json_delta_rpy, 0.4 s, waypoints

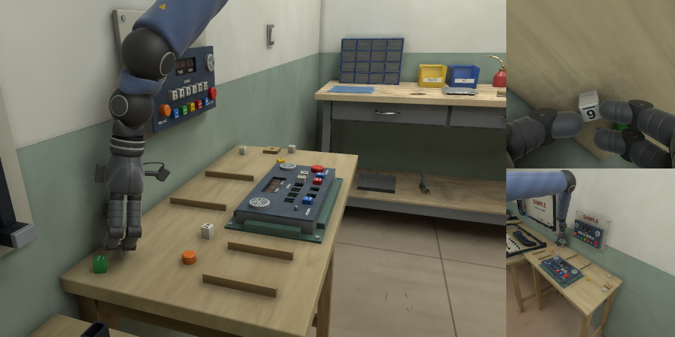R 640 -906 25, 23 -7 -97, 48 88 5, 12, tips 0 -18 158, 15 17 160, -15 14 159. Base. Camera 1023 -329 404, -78 -53 -34, -55 83 -2

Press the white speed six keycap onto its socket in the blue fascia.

{"arm": {"position": {"x": -0.6, "y": 0.1, "z": 5.6}, "grip": 0.00, "thumb": {"thumb_x": 0.0, "thumb_y": 2.5, "thumb_z": -1.5}, "index": {"index_x": 0.0, "index_y": -3.4, "index_z": -1.1}, "middle": {"middle_x": 0.0, "middle_y": -0.9, "middle_z": -0.4}}}
